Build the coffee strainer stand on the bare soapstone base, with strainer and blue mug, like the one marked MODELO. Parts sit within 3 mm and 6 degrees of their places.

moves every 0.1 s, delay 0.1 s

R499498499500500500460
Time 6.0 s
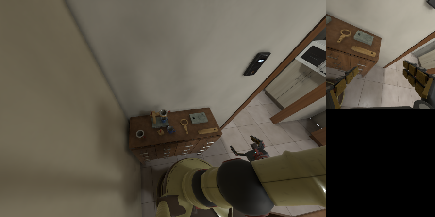C554 R633685316510566575586456527132e587543259

R495499500500499501460
R490501502500498502460
R479505507500496503500
R465509512499495505460
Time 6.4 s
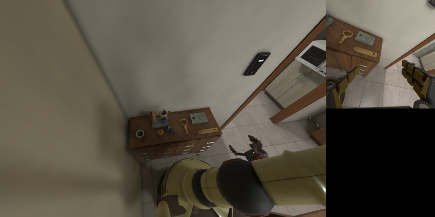C554 R630686317507566575586458529124e588543259

R454513517499494506464
R446515520499493506500
R443517520499492506500
R442517520498493507500
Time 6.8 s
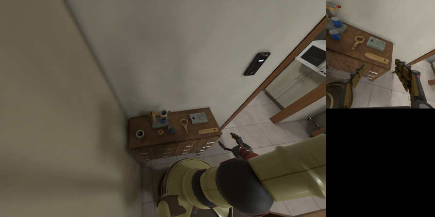C554 R610693325495568573586466538088e588545265

R442517520498493507500
R443517520499493506500
R443518520499493506500
R443518520498493506500e495516539
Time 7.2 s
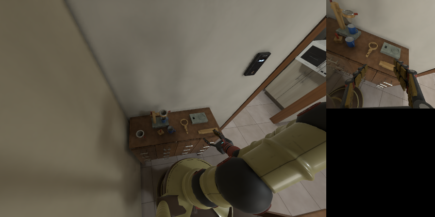C554 R585701335481569570585476547084e587550276

R443518520498493506500e492517543
R443519520498494506500
R444519520498494506500
R444519520498493505500
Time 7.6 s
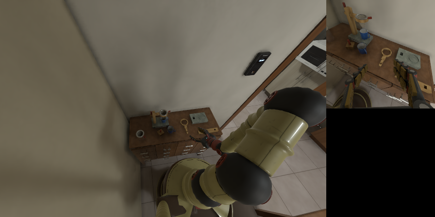C554 R561710344468570565582485556084e582557294

R444520520498493505500
R445522520498493506500
R450522520498494506500
R456521518498494505500
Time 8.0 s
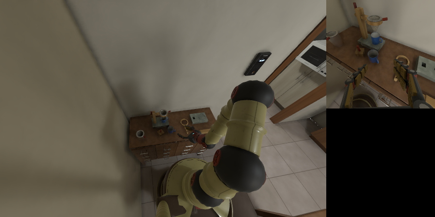C554 R538719353457569558576494564084e571566312

R468516514498495504500
R481511509499497503500
R491506504500499502500
hold
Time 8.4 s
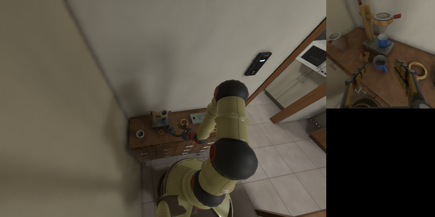C554 R526726358450568553572500569084e562575322

hold
R501498500500500500500
hold
R500499500
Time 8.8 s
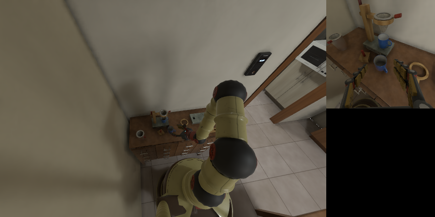C554 R525726359450568553572500569084e561576324

hold
hold
R501497498
hold
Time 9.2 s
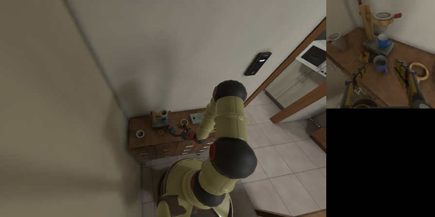C554 R525727359450568553572500569084e561576324

R500498499
hold
hold
R497504502
R493511506
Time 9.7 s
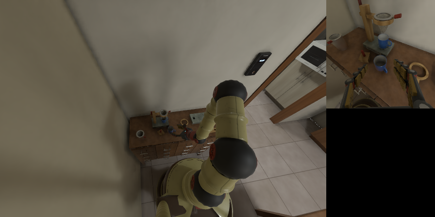C554 R525726359450568553572500569084e561575324

R488519510
R485523512
R486522511
R489519509
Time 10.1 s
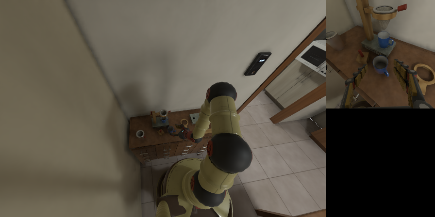C554 R520734363449568553572500569084e557583330

R493516506
R495512505
R497505503
R499501500
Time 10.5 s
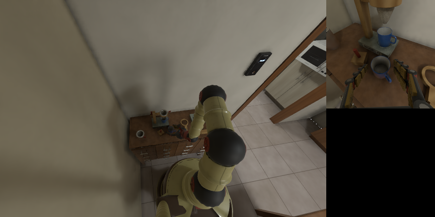C554 R517742367449568553572500569084e553591334

hold
hold
R501498499500500500464
hold
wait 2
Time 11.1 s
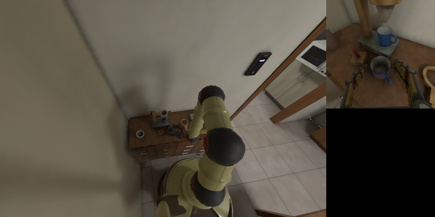C554 R516743367450568553572500569084e553592334

hold
hold
hold
hold
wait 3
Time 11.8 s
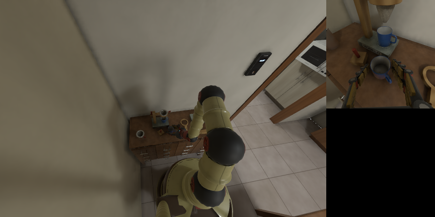C554 R516743367450568553572500569069e553592334

hold
hold
hold
hold
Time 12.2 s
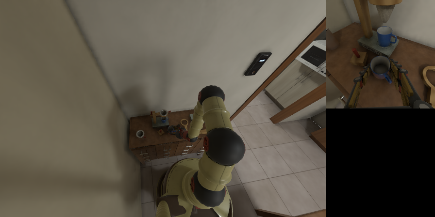C554 R516743367450568553572500569057e553592334

hold
R500497499
R500492499
R501485500
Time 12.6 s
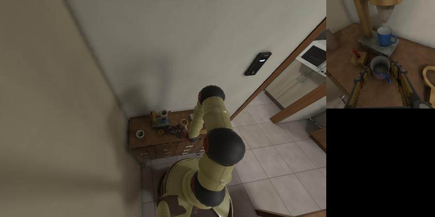C554 R516742367450568553572500569056e553591334

R506478502500498500500
R513473505500497500500
R528474512500495501500
R542479518500493501500
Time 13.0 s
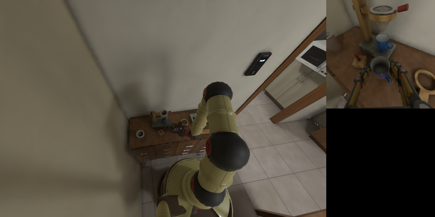C554 R520733369448568551570500571056e555583330

R553484523500492501500
R557487525500492500500
R557489525500493500500
R556491524500493500500
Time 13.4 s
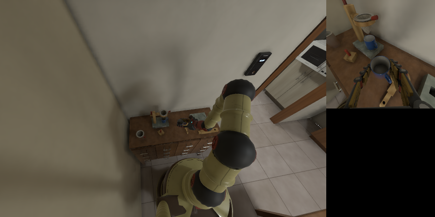C554 R542727379442568545562500579056e572578328

R556493524500493499500
R556494524500493499500
R556495524500493500500
R556497524501493500500
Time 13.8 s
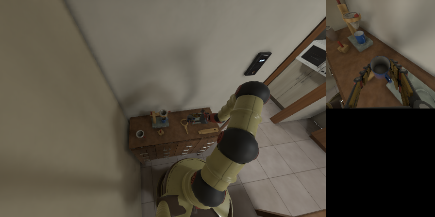C554 R566724390437568538553501585056e588580327

R555500524501493499500
R554502523501493499500
R548506521500493499500
R540509517500494500500
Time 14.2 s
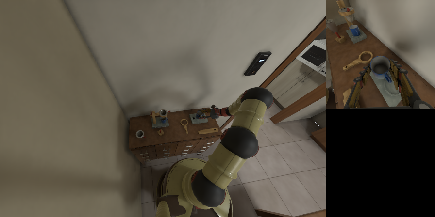C554 R590725400434568531542500591056e600590329

R526510511501496500500
R514508505501498499500
R504503501
hold
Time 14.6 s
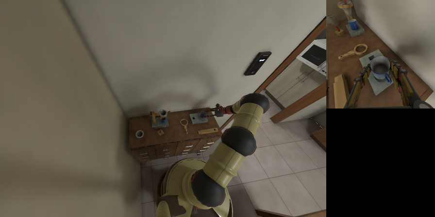C554 R600730404432568527537500593056e606602331

R499498499
hold
hold
R500501499
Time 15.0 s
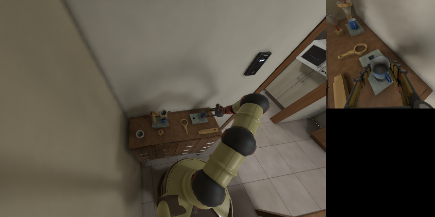C554 R601730405432568527537500593056e606602332

R500503499
R500506499
R499508499
R499508499
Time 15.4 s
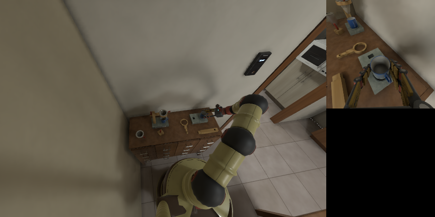C554 R601732405432568527537500593056e607604332

R499505499
R499501499
hold
hold
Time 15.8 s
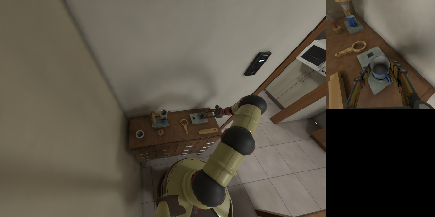C554 R601735405432568527537500593056e607607333

R499499499500500500515
hold
hold
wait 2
R499498498
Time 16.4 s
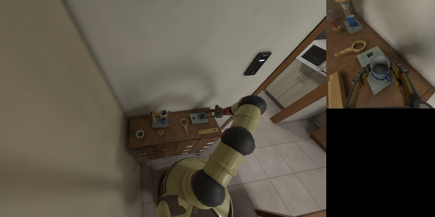C554 R601735405432569527537500593064e607607333

hold
hold
hold
hold
hold
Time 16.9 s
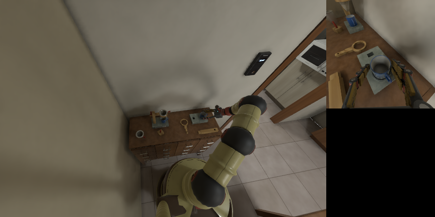C554 R601735405432568527537500593071e607607333

hold
R498497499
hold
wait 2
R504492497
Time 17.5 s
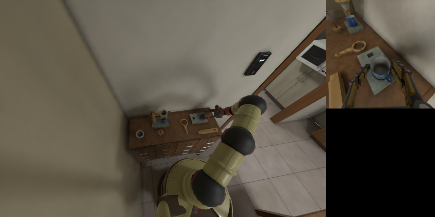C554 R601735405432568527537500593071e607606333

R510484495
R517473492
R521468487500499500484
R521470479500493500500
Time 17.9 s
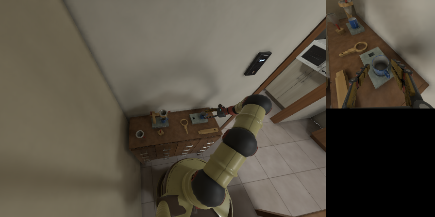C554 R606727402432569527537500593071e608603330

R517480468500487500500
R512492453500480500500
R506502440499475500500
R502512440499474500500
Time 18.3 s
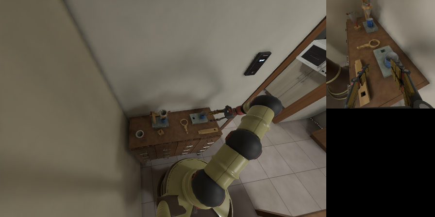C554 R613721387429569512516499599062e612598325

R498517450499477500500
R496517466499484500500
R496514481499490499500
R497508491
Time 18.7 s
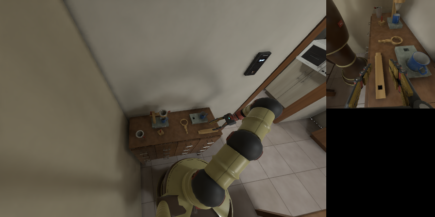C554 R613728369428569492488499599055e615601324

hold
R499498499500499500500
hold
hold
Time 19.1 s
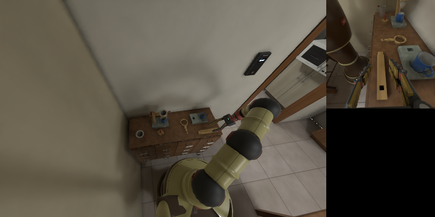C554 R613729368429569489485500599055e615603325

R498504499
R497510498
R496518498
R495522498
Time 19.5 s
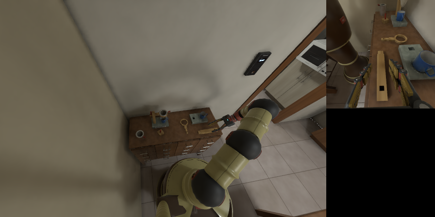C554 R613733368429569489485500599055e615605325

R494523498
R494519498
R495515498
R495511498
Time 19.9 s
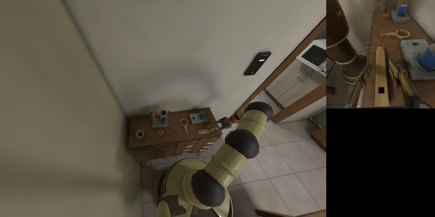C554 R611743367429569489485500599055e615612327

R497505498
R499500499
hold
hold
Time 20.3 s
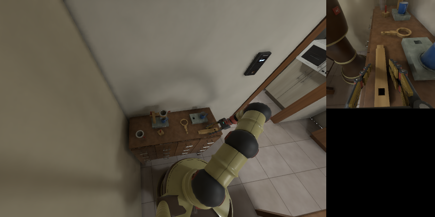C554 R610745367429569489485500599055e616615328

R499498499500500500468
hold
hold
hold
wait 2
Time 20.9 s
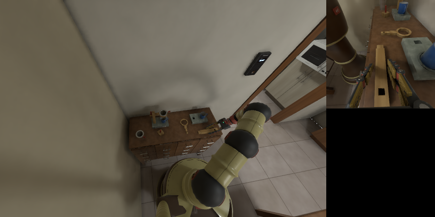C554 R610745367429569489485500599043e616615328

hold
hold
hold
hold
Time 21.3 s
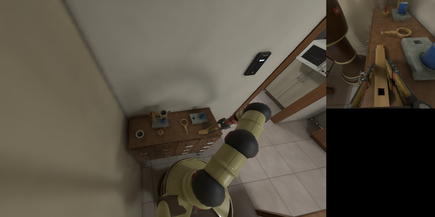C554 R610745367429569489485500599033e616615328

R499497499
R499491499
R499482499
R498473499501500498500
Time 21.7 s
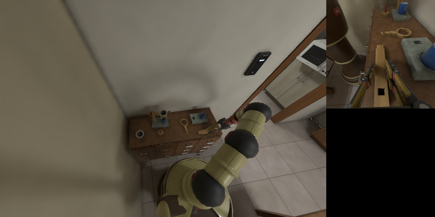C554 R610744367429569489485500599033e615614327

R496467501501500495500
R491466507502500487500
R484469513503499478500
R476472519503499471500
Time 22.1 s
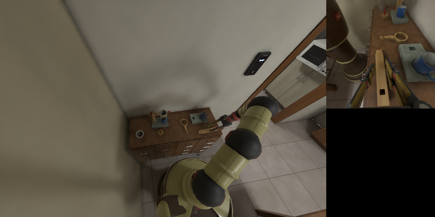C554 R608732369436576491486500599034e609597326

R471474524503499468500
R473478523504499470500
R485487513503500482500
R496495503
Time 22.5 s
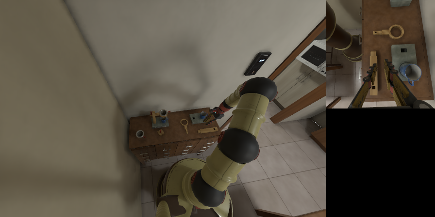C554 R598722378475597496485501599023e585572325

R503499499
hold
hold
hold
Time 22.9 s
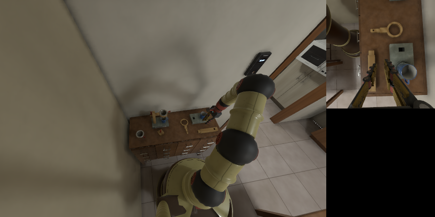C554 R597721380479598497485500599023e582570325

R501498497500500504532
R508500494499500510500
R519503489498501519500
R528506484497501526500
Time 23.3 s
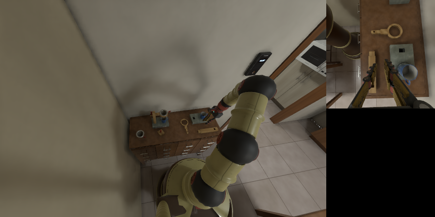C554 R600721379473596496485500599023e587572325

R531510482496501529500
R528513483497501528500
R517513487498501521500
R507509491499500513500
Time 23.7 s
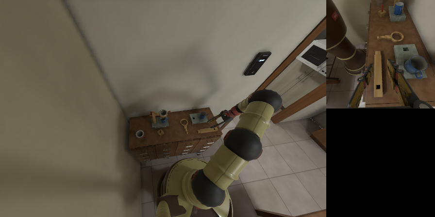C554 R610726372438578491486500599048e608593325

R500503495499500506500
hold
R499499499
hold
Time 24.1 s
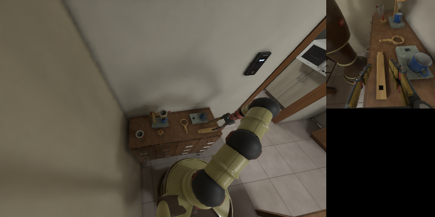C554 R613728370429570490487500599055e614602325

hold
hold
R498504498
R496511498
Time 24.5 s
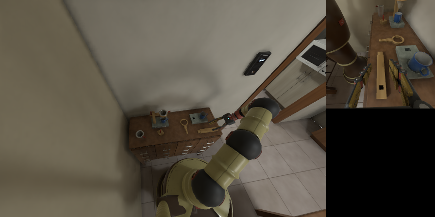C554 R613729370429570490487500599055e614603325

R495519497
R495524498
R494525497
R494521498
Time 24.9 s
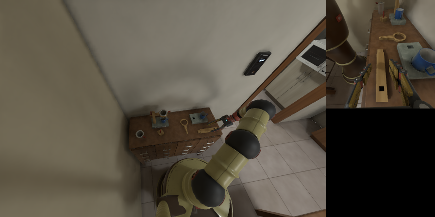C554 R612737370429569490487500599055e615609327

R495516498
R496511498
R498505498
R499500499
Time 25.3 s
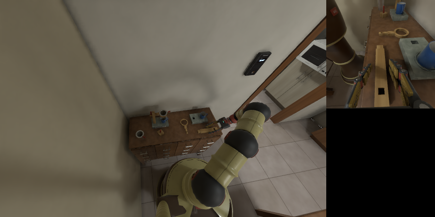C554 R610745369429569490486500599055e615615328

hold
hold
R499498499500500500468
hold
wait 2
